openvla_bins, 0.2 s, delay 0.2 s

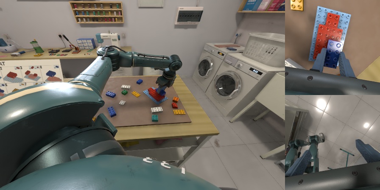R 485 293 13, 0 75 66, 71 47 -53, 110. L 122 -30 625, -15 60 79, 81 -38 44, 31. Base. Head 45 41. Camera 458, 0 -75 -66

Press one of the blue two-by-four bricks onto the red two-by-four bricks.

128 128 128 128 128 128 255 128 132 131 127 129 127 3 128 128 128 128 128
